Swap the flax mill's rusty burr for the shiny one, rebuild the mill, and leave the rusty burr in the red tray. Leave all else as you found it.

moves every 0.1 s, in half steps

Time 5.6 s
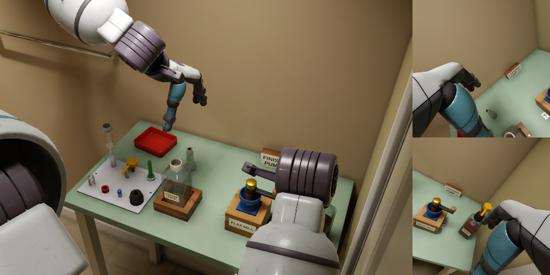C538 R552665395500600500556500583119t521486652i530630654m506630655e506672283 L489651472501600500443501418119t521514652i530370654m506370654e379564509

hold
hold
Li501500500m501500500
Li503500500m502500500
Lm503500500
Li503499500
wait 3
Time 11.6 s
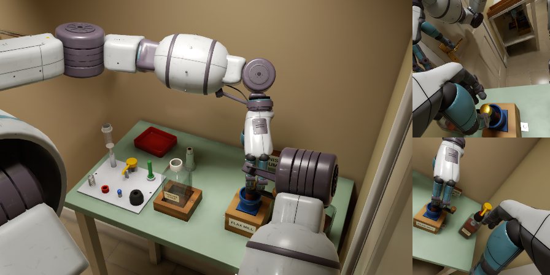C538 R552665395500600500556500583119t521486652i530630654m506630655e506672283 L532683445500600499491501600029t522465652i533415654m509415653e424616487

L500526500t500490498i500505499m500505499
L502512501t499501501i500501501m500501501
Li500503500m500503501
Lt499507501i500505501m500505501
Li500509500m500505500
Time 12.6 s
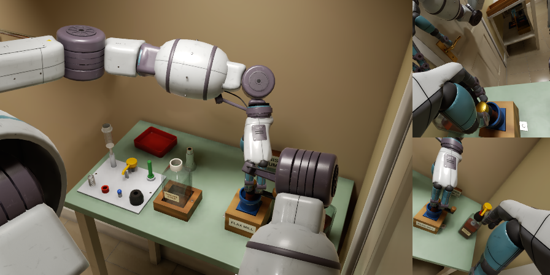C538 R552665395500600500556500583119t521486652i530630654m506630655e506672283 L532686445500600500491501600019t522462652i533423654m509423654e425617486

L500500500500498500500t503469488m499516493
L500500500500488500500t503468488i497518494m499517493
L498500499502478501500
L498500499500464500500
L499500502500452500500m499517492e456488538
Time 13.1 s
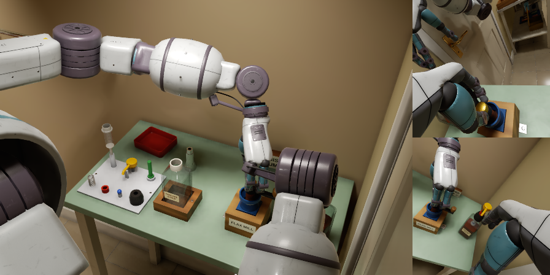C538 R552665395500600500556500583119t521486652i530630654m506630655e506672283 L531686445500600500475500597017t520462652i534426654m509424654e420617490

L499500502500440500500
L501500503500432500500t509470489i497514495e449464543
L501500503501434498500t511472490i497512495m499517492
L501500503501440498500t513473491
L501498503499444497500t514474491i498511496m499517493e481436517
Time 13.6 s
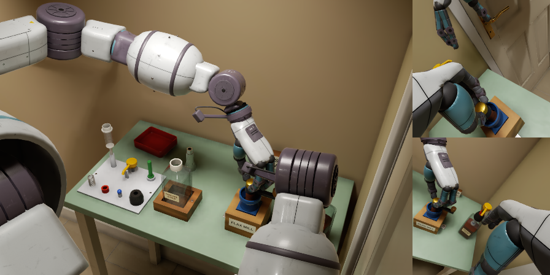C538 R552665395500600500556500583119t521486652i530630654m506630655e506672283 L531686445499600500427499568016t515461652i534427654m509423654e410608499

L501498503498446499500
L499500502500448500500
L496500498500450500500i497514495m499514494e503446499
L495500497502452501500e495492504
L496500498502452501500e489536508
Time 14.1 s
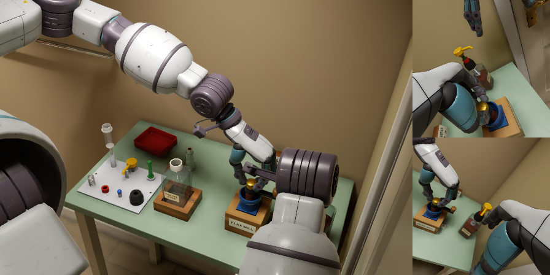C538 R552665395500600500556500583119t521486652i530630654m506630655e506672283 L531686445500600499404500527016t523461652i535424654m508425654e409594500

L497500496502452501500t504474491m500513494e487564507
L497500496503440499500e487602499
L497500496502420501500e500624484
L497500496502406501500
L500500496504398502500
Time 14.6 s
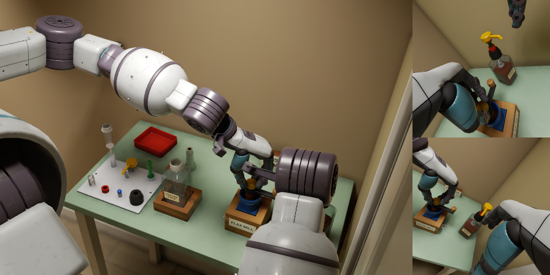C538 R552665395500600500556500583119t521486652i530630654m506630655e506672283 L531686445500600498407499463016t524461652i535424655m508425654e409618498

L501500494504396502500t503475491i496516494e571532441
L500500496504412502500
L500500496504434502500
L500500496504462502500
Lt502473490i497516494
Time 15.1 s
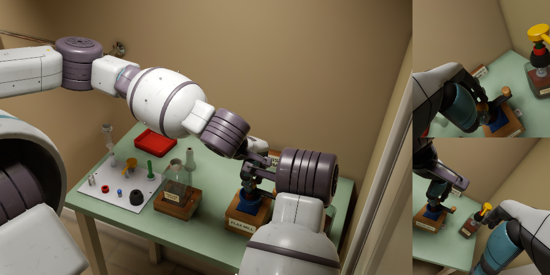C538 R552665395500600500556500583119t521486652i530630654m506630655e506672283 L532686445501600499452500412017t524461652i534424654m508425654e422625486

L499500497501496503500
hold
hold
Lt502481494i497512496m500510496
L498500499500498500500t500494499i499503499m500503499e505494498
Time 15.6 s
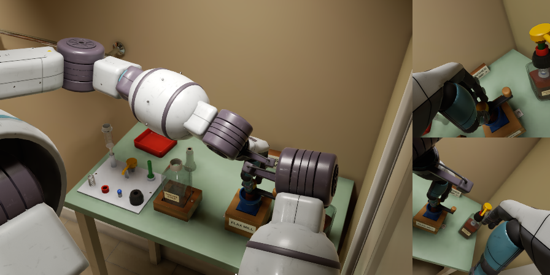C538 R552665395500600500556500583119t521486652i530630654m506630655e506672283 L532686445501600500454500411017t523461652i534424654m508425654e422625485

L500500500500496500500t500501500i500499500m500499500
L501500498501496503500
Lm500499500
L501500498500502500500t500501500i500499500
L501500498500508500500t500503500i500497500m500497500
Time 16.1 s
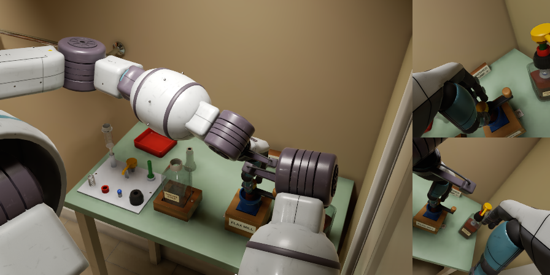C538 R552665395500600500556500583119t521486652i530630654m506630655e506672283 L532686444500600500455500411021t523463653i535421655m508422655e423625485

L503500499500520500500t500507500i499493499m500492499
L503500499500558500500t499506500i499492499m501491499e460482540
L499502502498596499500t499503500i499496500e431472562
L495500504498606499500t499500501m501499501
L494498506496600498500e433474552
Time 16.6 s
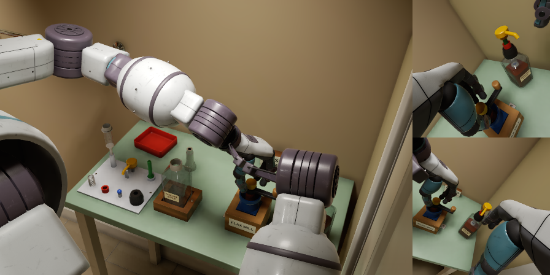C538 R552665395500600500556500583119t521486652i530630654m506630655e506672283 L532687444499600501412500452035t522469653i534414654m509413654e412620495

L496498503496588498500i500501500e449468538
L501498503496574498500m500501500e469456526
L502500501496566498500
L501500503496562500500
L500500504496560500500
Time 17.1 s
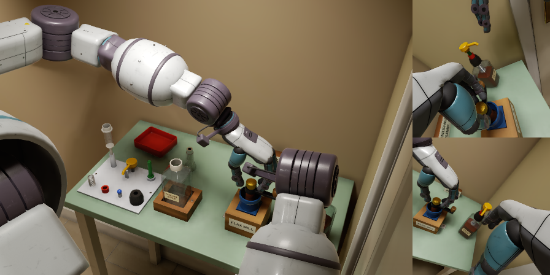C538 R552665395500600500556500583119t521486652i530630654m506630655e506672283 L531687444500600501402499520034t522469654i534415654m509415655e405611501

L500496504498558499500
L501500503498558499500
L502500501498558499500
L502500501497562501500e517572473
L502500501499568502500e530590457
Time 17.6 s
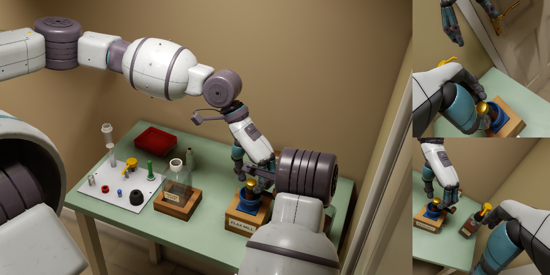C538 R552665395500600500556500583119t521486652i530630654m506630655e506672283 L532686445501600500428500569034t522469654i534415654m509415655e407620498

L500504500499574502500e547574448
L502502501500576500500t500496500i500502500m500504500
L503498499500576500500t500494500i500504500m500505500e570494447
L501500498501562503500i500504500m500505500
L500500500501534503500t500496500i500504500m500504500
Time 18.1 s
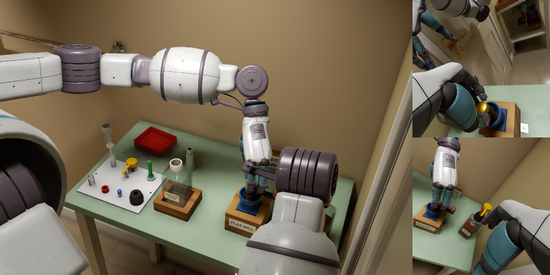C538 R552665395500600500556500583119t521486652i530630654m506630655e506672283 L532686445501600499486501599025t522464654i534418654m509419655e422628485

Lt500498499i500499500m500501499
L499500502504496502500t500492497i500502499m500503498
L500500500502476501500t501487497i499504499m500505498e480494519
L498500499502444501500t501487497i499506499m499506498
L496498498500422500500t502481494i499508498m499509497
